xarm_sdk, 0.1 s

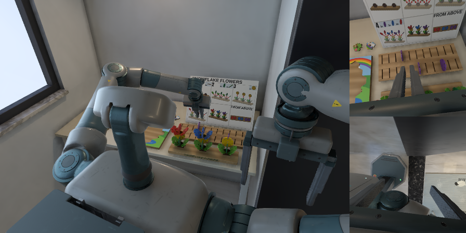R 186 -277 421, 0 0 -100, 0 -100 0, 128. L 754 123 187, 51 8 -86, 15 -99 0, 12. Base. Camera -216 -247 845, 74 40 -54, 44 -89 -5
right.set_servo_cartesian([185.7, -277.1, 421.0, -180.0, 0.1, 0.0])
right.set_gripper_position(850)
left.set_servo_cartesian([754.3, 122.8, 186.5, -179.9, -30.8, 8.6])
left.set_gripper_position(83)
base.move(0.0, 0.0, 0.0)

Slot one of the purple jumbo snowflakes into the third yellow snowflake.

right.set_servo_cartesian([185.2, -277.6, 420.9, -180.0, 0.2, 0.0])
left.set_servo_cartesian([803.4, 149.1, 144.1, -180.3, -34.9, 8.8])
left.set_gripper_position(149)
base.move(0.0, -0.1, 0.0)
